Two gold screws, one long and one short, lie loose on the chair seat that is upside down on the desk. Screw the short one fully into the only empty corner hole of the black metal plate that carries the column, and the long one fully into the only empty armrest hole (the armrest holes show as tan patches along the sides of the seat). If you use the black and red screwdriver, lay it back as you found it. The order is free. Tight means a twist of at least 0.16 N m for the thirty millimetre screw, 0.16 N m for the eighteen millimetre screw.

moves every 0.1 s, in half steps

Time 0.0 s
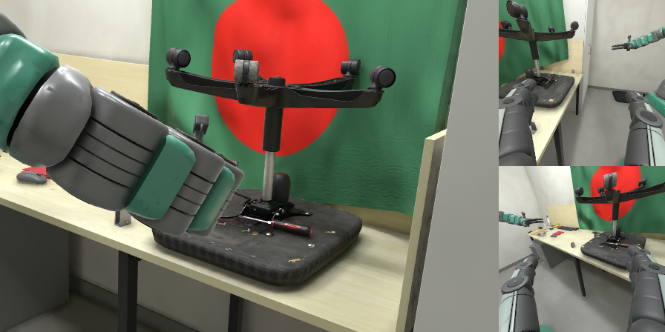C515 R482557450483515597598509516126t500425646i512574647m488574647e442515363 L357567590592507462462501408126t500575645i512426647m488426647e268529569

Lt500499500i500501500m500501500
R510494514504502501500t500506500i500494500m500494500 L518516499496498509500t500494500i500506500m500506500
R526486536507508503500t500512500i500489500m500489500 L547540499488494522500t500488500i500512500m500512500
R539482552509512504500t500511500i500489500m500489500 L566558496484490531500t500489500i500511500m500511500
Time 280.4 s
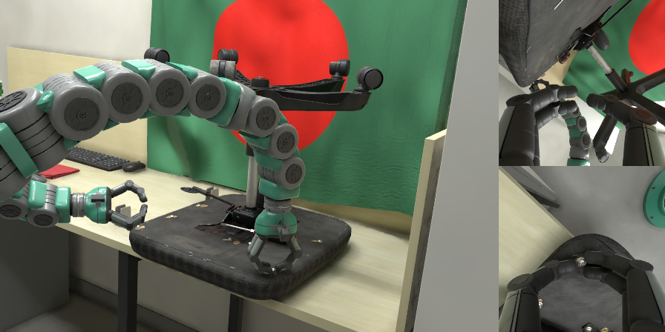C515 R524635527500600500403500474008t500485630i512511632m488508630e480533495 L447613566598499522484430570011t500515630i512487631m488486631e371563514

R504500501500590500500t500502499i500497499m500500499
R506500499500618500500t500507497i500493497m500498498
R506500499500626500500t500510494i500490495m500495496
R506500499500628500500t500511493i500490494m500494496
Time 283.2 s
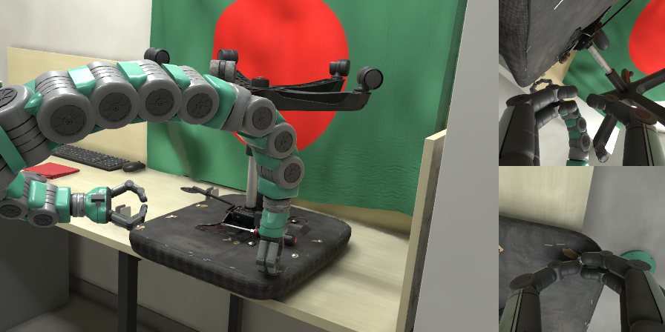C515 R524634526500600500475500403000t500489627i512507629m488505630e477535494 L447613566598499522484430570011t500515630i512487631m488486631e371563514

R499508494500378502500t500497501i500503501m500503500
R501506494500376502500t500496501i500504501m500504500
R503506494500376500500t500496501i500504501
R503504494500376500500
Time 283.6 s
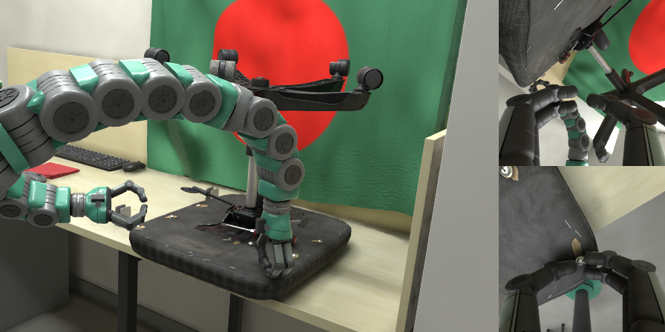C515 R524635525500600500547500412008t500485628i512511629m488509630e479534493 L447613566598499522484430570011t500515630i512487631m488486631e371563514

R505502497500378500500t500501500i500502500
R507500497500378500500m500502500
R507500497500378500500m500503500
R506500501500378500500t500500501i500500501m500504501
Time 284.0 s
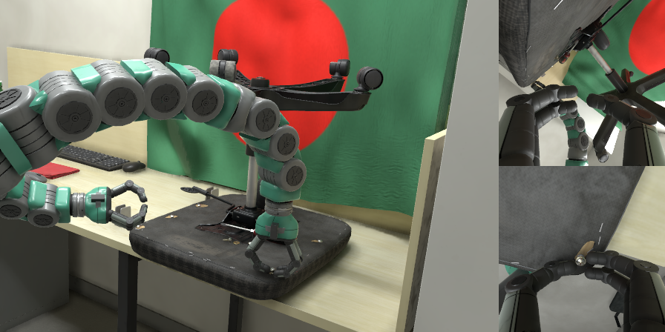C515 R525635524500600500599500490011t500485628i512514629m488511630e480534493 L447613566598499522484430570011t500515630i512487631m488486631e371563514

R506500501500378500500
R506498503500380500500i500501501
R505498505500380500500
R505500505500380502500
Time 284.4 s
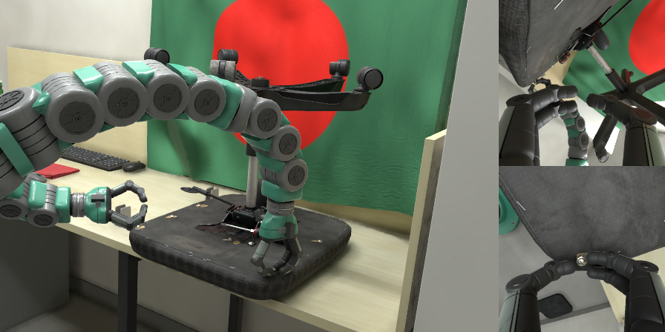C515 R526635525500600500573500569013t500484629i512514630m488514631e480534493 L447613566598499522484430570011t500515630i512487631m488486631e371563514

R503500505500378502500
R501500506502374500500
R498500508502374500500
R499500506500374500500
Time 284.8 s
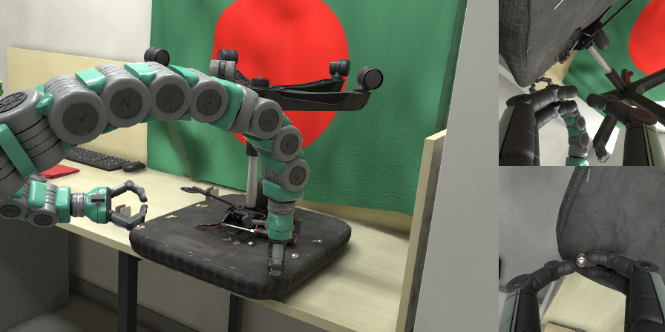C515 R526635526500600500494500600013t500484629i512514630m488514631e481535494 L447613566598499522484430570011t500515630i512487631m488486631e371563514

R499500506500372500500
R495500505500372500500
R495500503500372500500
R493500503500372500500
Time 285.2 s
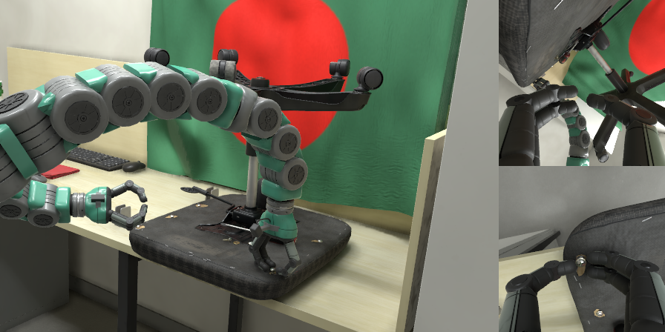C515 R525635527500600500418500557013t500484629i512514630m488514631e481534495 L447613566598499522484430570011t500515630i512487631m488486631e371563514

R496500501502374500500
R494498501502374500500
R496498499500404500500
R496500499500452500500
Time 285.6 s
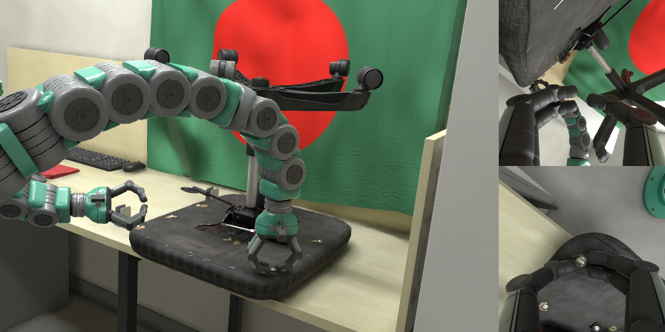C515 R525635527500600500401500484013t500484629i512514630m488514631e480533495 L447613566598499522484430570011t500515630i512487631m488486631e371563514

R498502500500488500500
R500500500
Rt500501500m500499500
Rt500505500i500495500m500495500
R500498500500502500500
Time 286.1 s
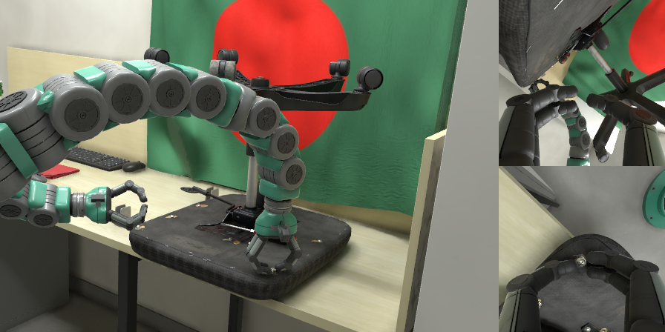C515 R524635527500600500404500473011t500486629i512514631m488513631e480533495 L447613566598499522484430570011t500515630i512487631m488486631e371563514

R500498500500532500500t500499500i500495500m500495500
R502498500500580500500i500500499m500495500
R506500501500614500500i500501500m500495500
R508500500500626500500t500504498i500498499m500499499
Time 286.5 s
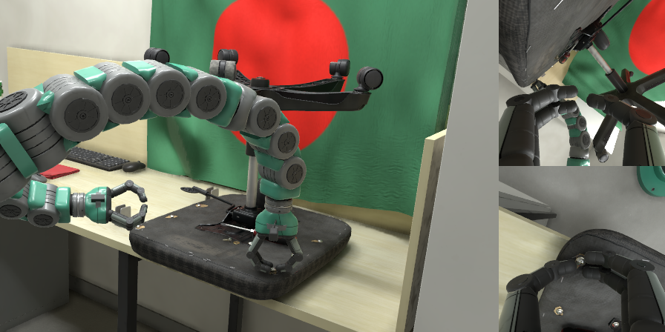C515 R525635527500600500402500520008t500485630i512511630m488507631e480534495 L447613566598499522484430570011t500515630i512487631m488486631e371563514

R507500497498628500500t500508496i500494497m500497497
R507500497498628500500t500511494i500490495m500495495
R505500497500628500500t500510495i500490495m500494496
R503502494500628498500t500506498i500492497m500497499
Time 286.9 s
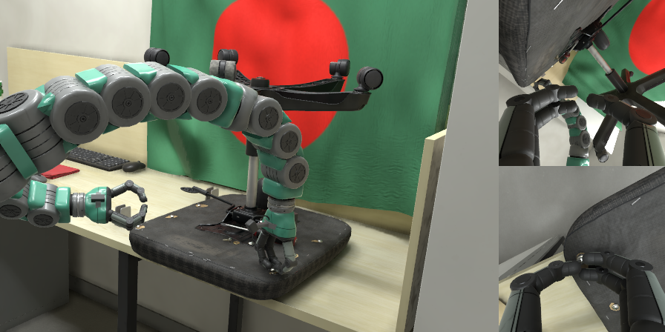C515 R526634526500600500454500589000t500491627i512508628m488502627e481534495 L447613566598499522484430570011t500515630i512487631m488486631e371563514

R501504494500628500500t500504499i500495499m500500501
R501504494500626500500t500501500i500496500m500502502
R499506494500626500500t500500501i500498500m500503502
R497506493500624500500
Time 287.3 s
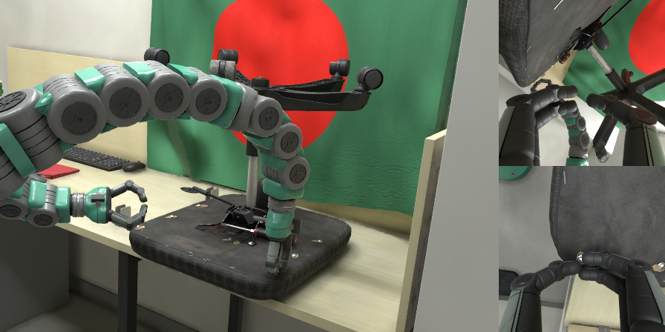C515 R526634525500600500541500591000t500490628i512508629m488503628e481534494 L447613566598499522484430570011t500515630i512487631m488486631e371563514

R497506493500622500500
R497506495498622500500
R495506495498622500500
R494506497500622500500
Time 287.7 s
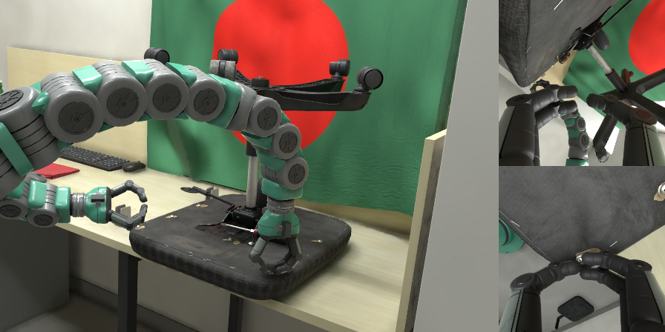C515 R526634524500600500596500528000t500490628i512508629m488504629e480534493 L447613566598499522484430570011t500515630i512487631m488486631e371563514

R494506499500622500500
R494506499500622500500
R494506501500620500500
R496506501500620500500
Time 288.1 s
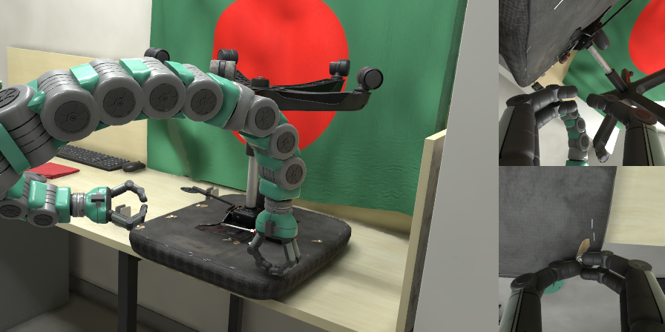C515 R524634524500600500584500446000t500490628i512508629m488504629e479533493 L447613566598499522484430570011t500515630i512487631m488486631e371563514

R495506503498622500500
R495506503498622500500
R497506504500622500500
R499506504500624500500
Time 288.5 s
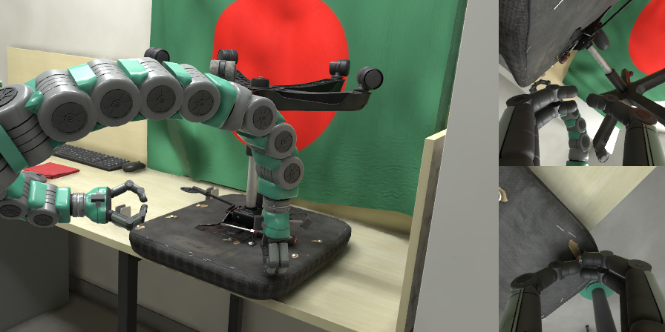C515 R524634525500600500515500401000t500490628i512508629m488504629e478534493 L447613566598499522484430570011t500515630i512487631m488486631e371563514

R499506504500618500500t500501500i500499500
R500506502500578500500
R500506500500522502500t500499500i500501500
R499506496500454502500t500498500m500502500
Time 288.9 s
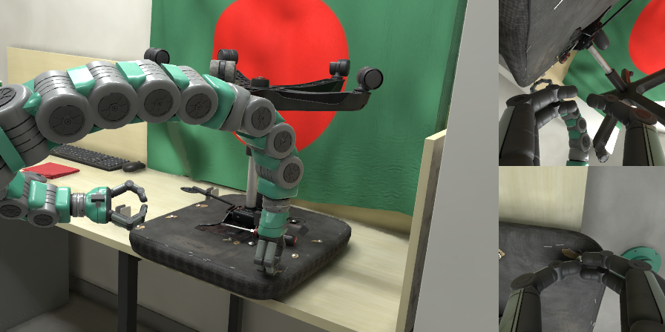C515 R524634526500600500461500408000t500490628i512508629m488504629e477535494 L447613566598499522484430570011t500515630i512487631m488486631e371563514

R499506494500404500500t500497500i500502500m500503500
R500506492500378500500t500497500i500503500m500504500
R502504492500374500500t500496500i500505500m500504500
R503504494500376500500t500496501
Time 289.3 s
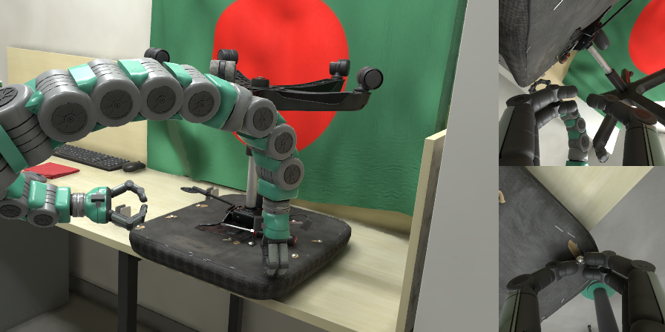C515 R524635525500600500534500406007t500486627i512511629m488508629e478534493 L447613566598499522484430570011t500515630i512487631m488486631e371563514

R503502496500376500500
R505502495500378500500t500500501i500501501m500504501
R507500497500380500500t500501501m500504501
R506500499500378500500i500501501m500504501
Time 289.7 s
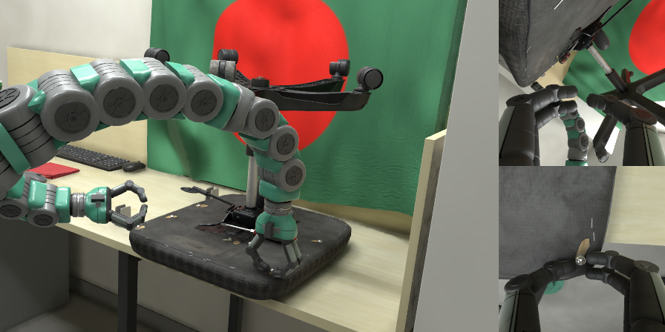C515 R525635524500600500593500464012t500484629i512514630m488512630e479534493 L447613566598499522484430570011t500515630i512487631m488486631e371563514

R506500501500378500500
R506500501500378500500
R506500501500380500500i500500501
R506500503500380500500
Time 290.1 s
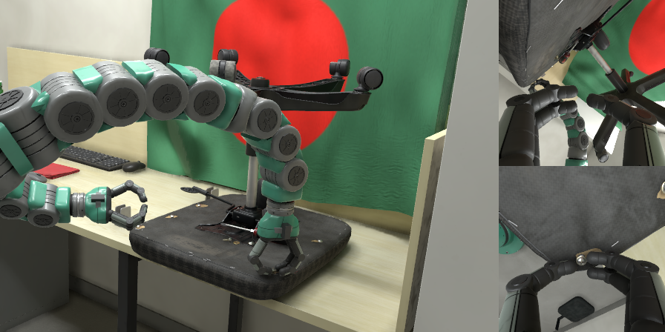C515 R526635524500600500593500538012t500485629i512514630m488514630e480534493 L447613566598499522484430570011t500515630i512487631m488486631e371563514

R503498505500378500500
R503498507500378500500
R503500507500378500500
R501500506500378500500
